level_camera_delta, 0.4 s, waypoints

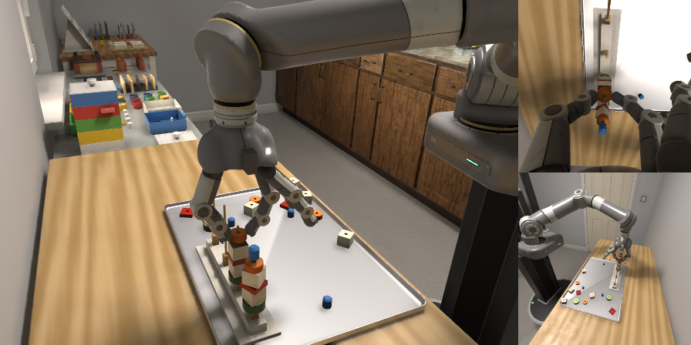R -31 363 554, 0 100 0, 93 0 38, 22, tips 0 -23 176, 30 113 166, 0 22 178, -30 113 166. Base. Camera 519, 0 44 90, 100 -1 0

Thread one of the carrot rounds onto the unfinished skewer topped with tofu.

R500508500499499501509t500495500i500500500m500505500r500500500 B500500500
